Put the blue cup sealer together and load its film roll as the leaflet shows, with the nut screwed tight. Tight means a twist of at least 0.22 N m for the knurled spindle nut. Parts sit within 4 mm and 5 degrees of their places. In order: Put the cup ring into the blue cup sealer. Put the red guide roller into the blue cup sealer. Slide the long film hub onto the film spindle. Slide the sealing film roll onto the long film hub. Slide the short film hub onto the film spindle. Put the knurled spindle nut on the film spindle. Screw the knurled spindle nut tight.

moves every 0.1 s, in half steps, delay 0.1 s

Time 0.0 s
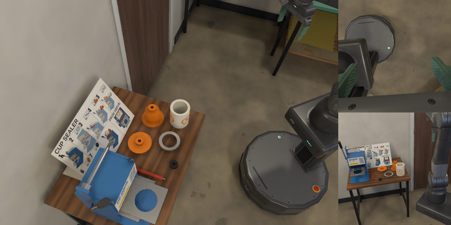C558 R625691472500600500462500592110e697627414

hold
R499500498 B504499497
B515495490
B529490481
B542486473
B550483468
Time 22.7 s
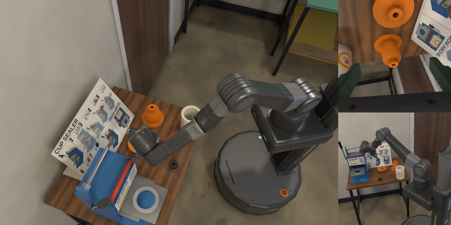C558 R479775406499577564402486515104e556682386

R515558589521498480500
R514558588519498481500
R514556583518500484500
R511548568513500490500
R510534548
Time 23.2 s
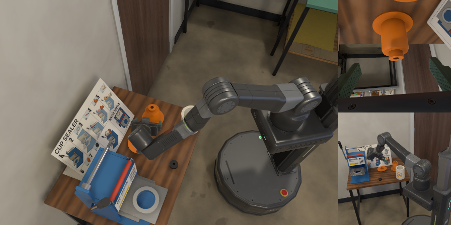C558 R482791429510565575401499513104e546695394

R506516525502500499500
hold
R502498499
hold
R502500503
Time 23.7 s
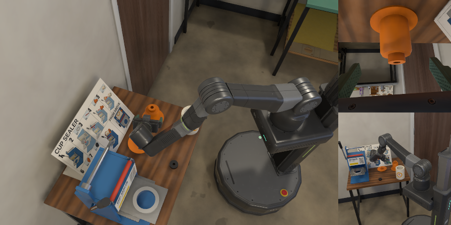C558 R483793432510564576401500513104e546696395

R501516521
R504532537
R505540546
R508540547
R509540549
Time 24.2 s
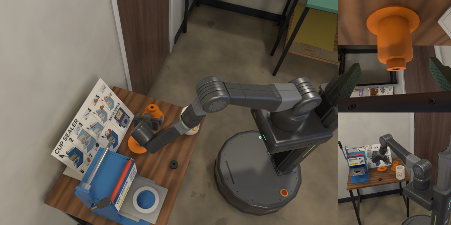C558 R483801441510564576401500514104e543700400

R509540549
R508536544
R506528536
R507524531
R506520525
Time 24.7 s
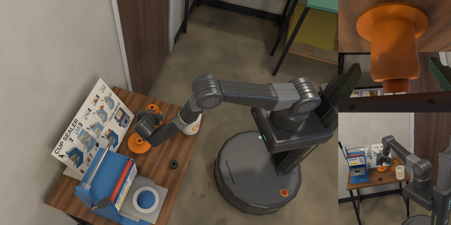C558 R485810452510564576401500514104e540705407

R504510514
hold
hold
R502498499500500500460
R500498500500500500460
R500498500500500500460
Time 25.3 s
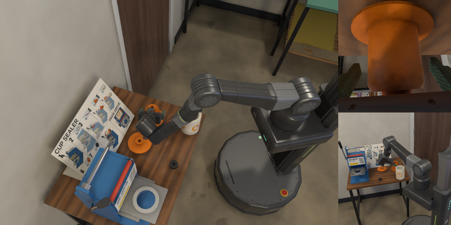C558 R485812454510564576401500513104e539706408

hold
R502498499500500500460
R502498499500500500460
R503498501500500500490
R503498501500500500490
R503498501500500500490
R502498499
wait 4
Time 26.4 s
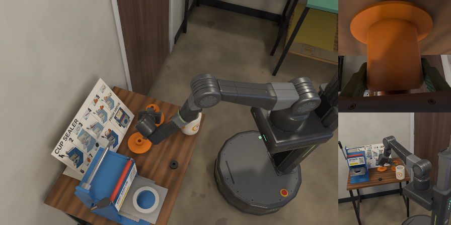C558 R485812454510564576401500513073e539706408

hold
R503500498
hold
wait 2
R502468499
R501440497498500501500
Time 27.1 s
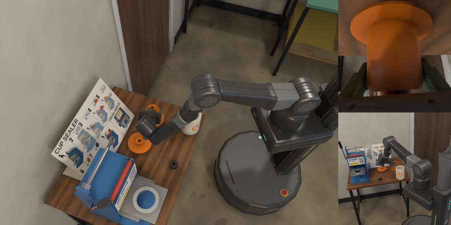C558 R485808454510564576401500513073e540704408

R497426488489498502500
R491432475479496504500
R483436454462496507500
R478440438450494510500
R473440430446490515500
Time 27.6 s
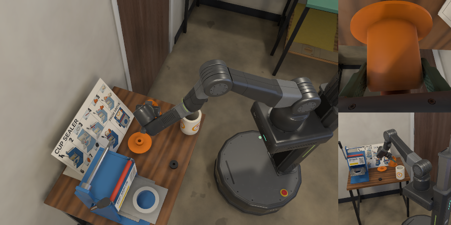C558 R481791442502585552400497509073e548684409

R471440426446490519500
R469438427447490521500
R468436426446490524500
R467432427447492525500
R467426427450492529500
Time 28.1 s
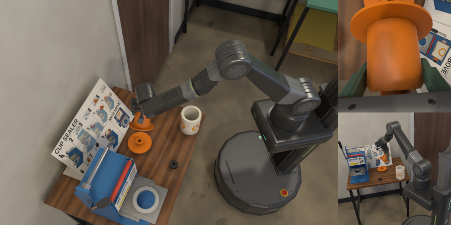C558 R472774422479598505402479505073e560666412

R464420426449494531500
R465416428450498533500
R463412429451502535500
R462410427453504534500
R462410427456504532500
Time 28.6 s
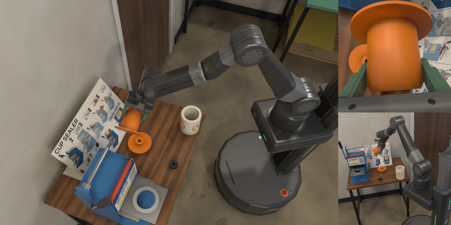C558 R462751402451580465413455520073e569656416

R461418430460506527500
R471444441471504518500
R481472453485502509500
R490490473
hold
